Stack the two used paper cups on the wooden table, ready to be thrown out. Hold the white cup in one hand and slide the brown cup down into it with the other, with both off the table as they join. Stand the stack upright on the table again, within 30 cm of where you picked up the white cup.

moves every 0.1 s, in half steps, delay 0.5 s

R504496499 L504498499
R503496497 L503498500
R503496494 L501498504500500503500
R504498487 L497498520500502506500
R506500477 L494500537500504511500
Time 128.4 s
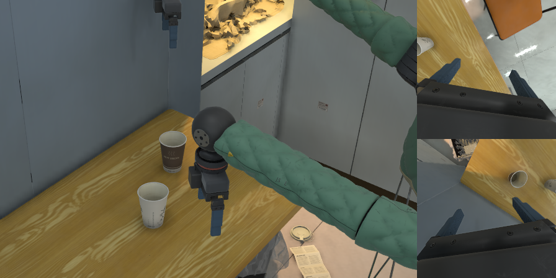C533 R480711708500600500523500403110e578680786 L512727531500600500523500403110e620687465

R509506466 L490506558499506516500
R511518455 L486516576499508518500e462508527
R511534449 L483528588499508518500e458508531
R510550445 L481538592497508520500
R510560445 L481548595497508520500
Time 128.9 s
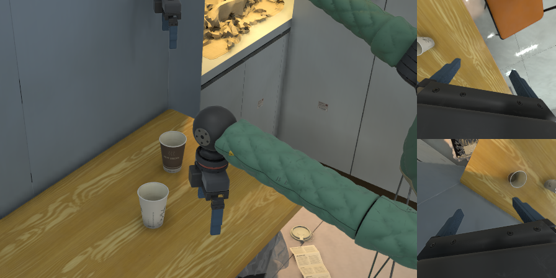C533 R481711707500600500523500403110e577680786 L511727532498600500523500403110e619687465

R510566445e469514472 L481552595499508521500
R510568445e469516472 L483554596500508520500
R511566443e469518472 L484552595500510520500
R513566445e466516466 L483552596499510521500
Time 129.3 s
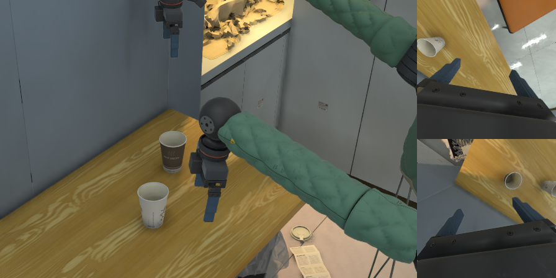C533 R482715699500600500523500403110e575680784 L508730547487599499518501402110e615688469

R513568445500500500486 L483554596499508521486
R510566448 L481552592499508518500e445526555
R510568445 L484552592499508518500
R511568449 L486552588499508521500
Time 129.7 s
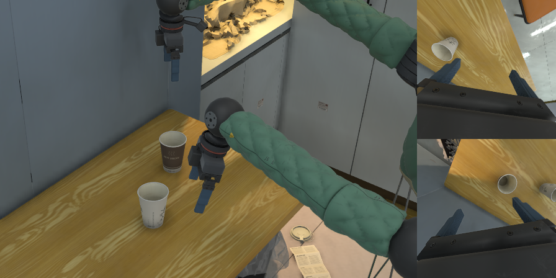C533 R483729688500600500523500403110e570683780 L504741566473596498512501401110e606692475

R510564456 L487550575499508521500
R507554467 L489542554500508520500
R506542480 L493530533500508517500e482526521
R506524489 L499520516499506513500
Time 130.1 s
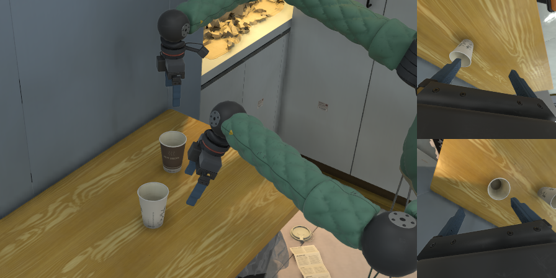C533 R485744677500600500523500403096e565686775 L500752586460592499506501400098e596696484

R504512496 L501508507
R501502499 L503502500500500503500
hold
L500498497501500501500
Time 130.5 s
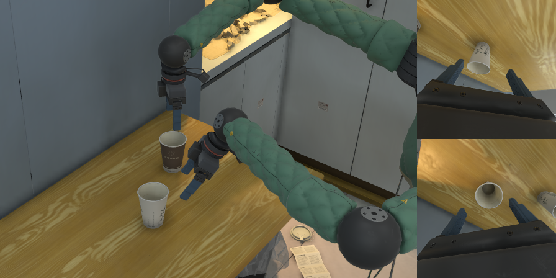C533 R486758668500600500523500403096e561690770 L496763602448585500500500400096e588702493

L501496499
hold
hold
hold
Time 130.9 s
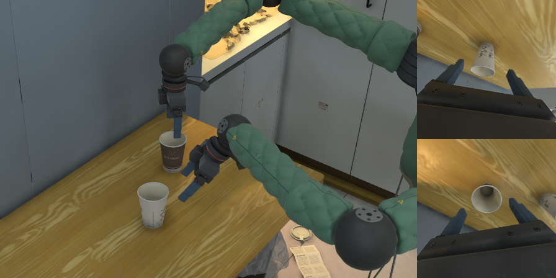C533 R487762667500600500523500403096e560692770 L496766604443582501497500400096e588703494

R504492499 L504494499
R506492497 L506492497
hold
hold
hold
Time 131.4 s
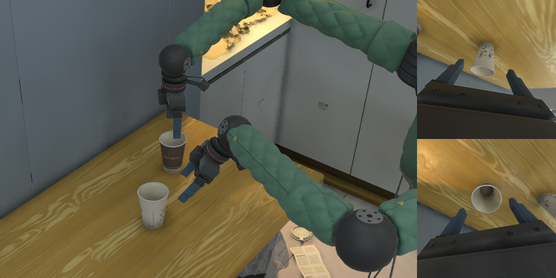C533 R487762667500600500523500403096e560692770 L496766604443582502497500400096e588704493

R501498499 L497500500500500506497
R503502497 L492504500500500514496
R504510496 L482514499501500527500
R504520496500500500497e489508486 L467526499501500535497
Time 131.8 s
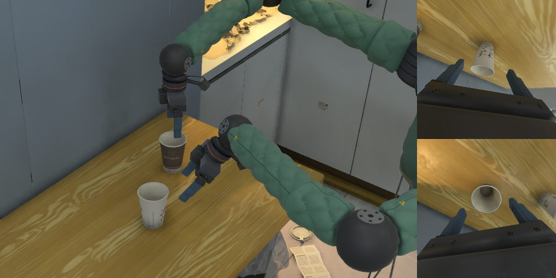C533 R487761667500600500523500403096e560692770 L496766604443582502497500400096e588704493

R503530497500500500496 L455540500501500541500
R501536499e489512489 L445548501500500542497e489574514
R503538500500500500497e489522489 L442548501500500542500e490580518
R503534500 L443544500501500541497e490580521
R504526499501500501497 L453536499501500530500
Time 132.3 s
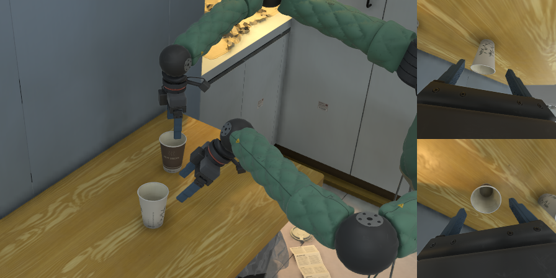C533 R487763667500600500523500403096e560692770 L494767604435576502498500400092e588706492

R501512499 L465520499500500520497
R503504497499500501497 L480506500
L492502500501500504497
R503496500500500500497
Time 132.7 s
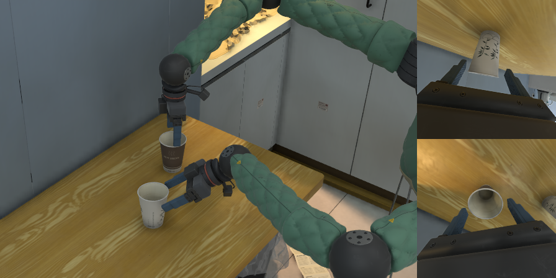C533 R487770666500600500523500403089e559694769 L483776604416555502497500400086e587719494

L500498497500500500497
R503498497500500500497
R503498497500500500500 L501498499500500500497
hold
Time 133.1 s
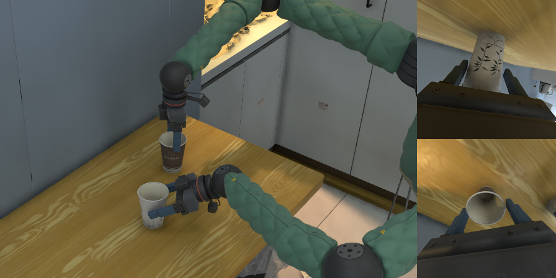C533 R487774666500600500523500403083e559696769 L475783604409542502498500400080e586729497

R503498500500500500497 L503496500500500500497
hold
hold
R501494499500500500497
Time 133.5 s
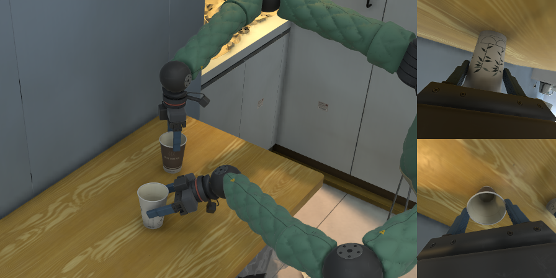C533 R487774666500600500523500403078e559696769 L474782604409541502498500400074e586729497

R501490499 L501496499501500501497
R501472499 L501490499501500501496
R503452497501500501497 L503480497
R503426497 L504468499
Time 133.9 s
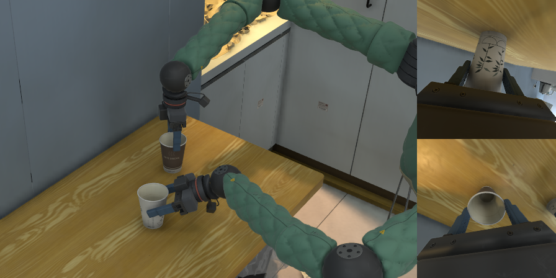C533 R487774666500600500523500403075e559696769 L474782604409542502497500400069e586729497

R503412497e497472489 L503460500e493480507
R503404492e494466483 L503456506500500500497e490472507
R500400480500500500497e490468476 L503458511500500500496
R497402463500500500496e480468460 L506470523
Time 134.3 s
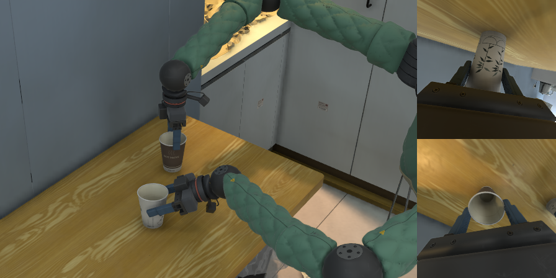C533 R487773666500600500523500403072e559695769 L474782604409541502498500400065e586729497

R493406445e472464443 L508482534
R490414425e463462426 L511492548
R489428412e458470415 L513496555
R489452407500500500497e455480409 L513496561500500500497
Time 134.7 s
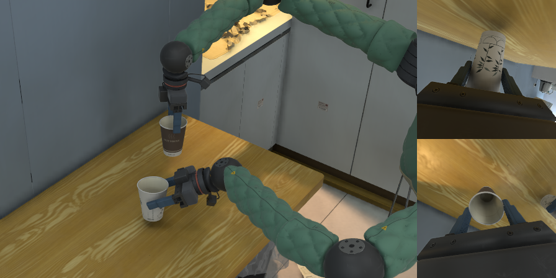C533 R487757666499600500523500403069e560689769 L474775605409541502498500400063e586724496

R487474408500500500509e456488408 L511496559500500500496
R489490415500500500497 L511496557
R492494426 L511496548
R494496446 L508496534
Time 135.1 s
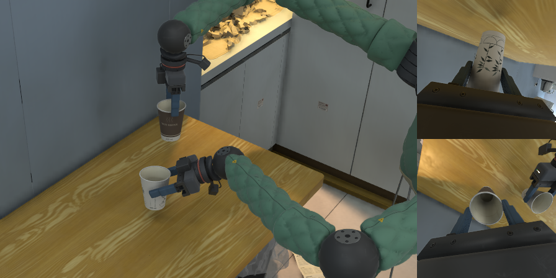C533 R486738656500600500523500403066e557681761 L476771611409541502498500400061e583722500

R499496465499500501496 L506494523
R501498482
L503496503
hold
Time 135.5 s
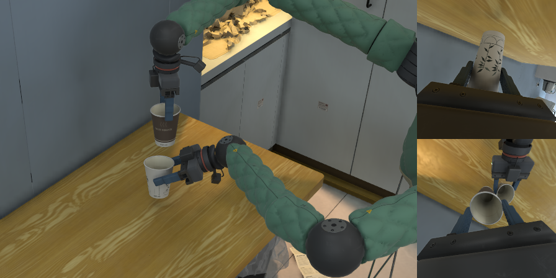C533 R482732637500600500523500403065e550676745 L477771624409541502497500400058e578723509

hold
hold
hold
R504500499
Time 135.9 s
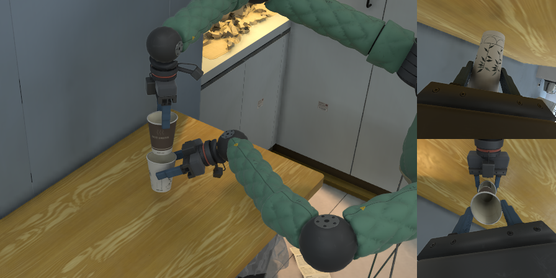C533 R481732629500600500523500403062e547676738 L478771629409541502498500400058e576725513

R506506500
R504520501
R504534501 L503496497
R506552500e487526487
R506560500
R504560499
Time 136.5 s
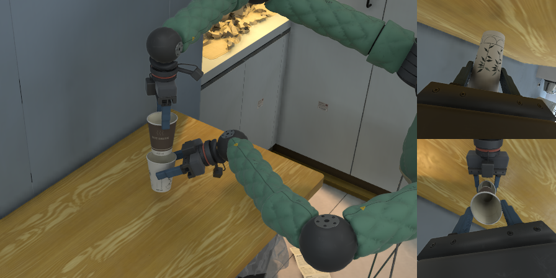C533 R482732629500600500523500403062e547676738 L478771629409541502497500400058e576725513

R503558500
R503550497
R503540497
R503528500
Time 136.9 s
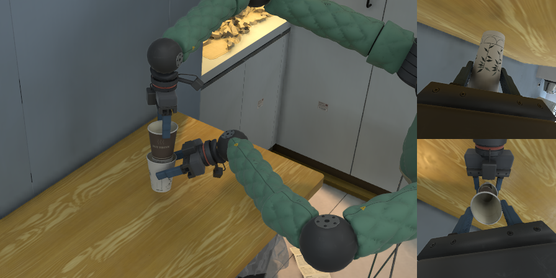C533 R482741630500600500523500403062e546679739 L478771629409541502497500400058e576725513

R503520500
R503514500 L501494499500500500496
R503512500 L501494499500500500509
R503510500
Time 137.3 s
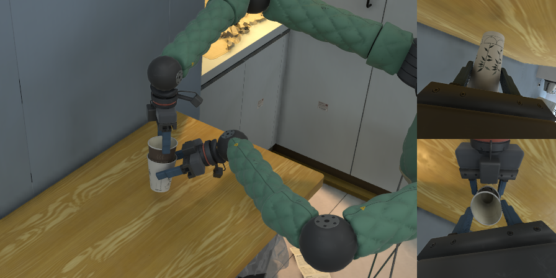C533 R482753629500600499523500403062e545684740 L478771629409541502497500400058e576725513

R503506500501498499536 L503494497501500501497
hold
hold
R504496499501500501500 L503496500500502500497
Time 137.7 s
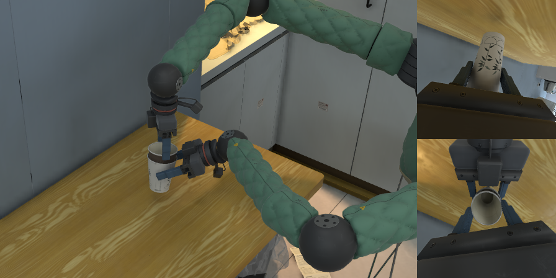C533 R482757629500600499523499403062e544687740 L478772629409542502498500400059e576725513

hold
L503496500500500500497
R501494499
R501492499 L503500500501500501497
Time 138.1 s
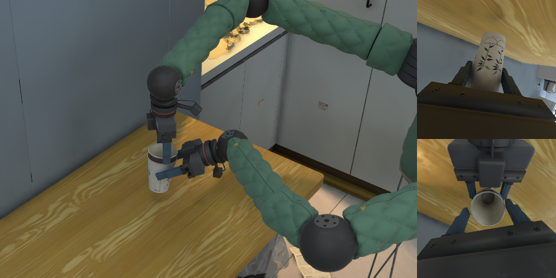C533 R482759630500600500523500403091e544688740 L478771629409541502498500400062e576725513

R501486499 L501504499
R503474497e497494486 L503512497500500500500e499510510
R503458497e499486487 L503518497500500500509
R504442499 L503526500
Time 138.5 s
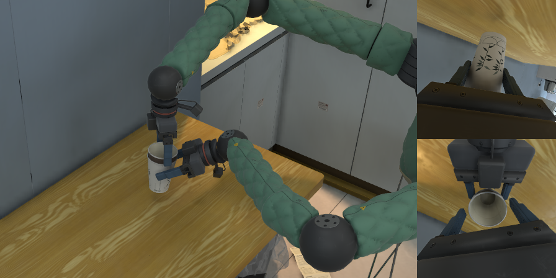C533 R482759630500600500523500403098e544688740 L478771629409541502497500400067e576724513

R503432500 L503532500500500500509
R503430500 L503534500
R503430500 L503528500e497520511
R510438504 L503516500500500500509e497510508
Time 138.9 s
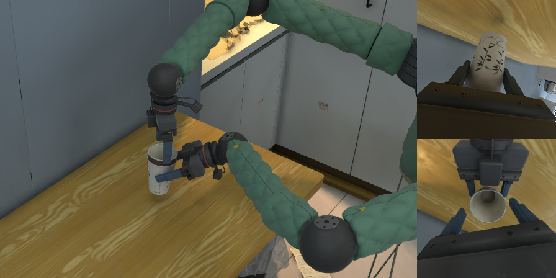C533 R482756630500600500523500403098e544686739 L478773629409541502497500400070e576725513

R518448510 L503504500500500500540e497510508
R532466521
R547480530e514496531
R559492540
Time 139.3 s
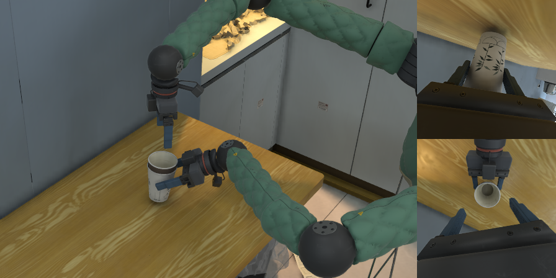C533 R482743630500600500523500403098e546681740 L478780629409541502497500400071e576729514

R565494543
R565496545 L506498497
R562498543 L511498497
R554498534e520506537 L525498497
